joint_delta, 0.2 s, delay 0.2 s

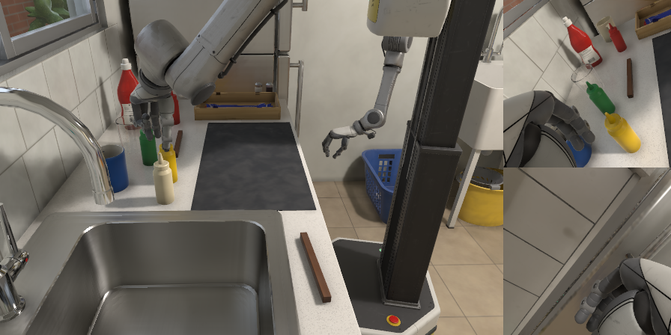R joints -19 41 -64 69 -95 -46 150, 179 -299 663, 26 0 -97, 97 1 26, 15, tips 16 35 135, 25 66 135, 7 66 135, -11 66 131. L joints 75 86 -124 82 2 31 76, 578 526 1066, 0 -1 -100, -72 69 -1, 53, tips 13 -16 134, 26 -85 136, 7 -86 135, -11 -43 71. Torso joints 924. Base. Camera 252 1232 1400, 16 -87 -47, -98 -18 0

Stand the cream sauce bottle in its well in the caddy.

R500500500500500500500501t500500500m500500500r500499500 L486493506482510507488501t500500500i500500500m500500500r500500500 B500500500
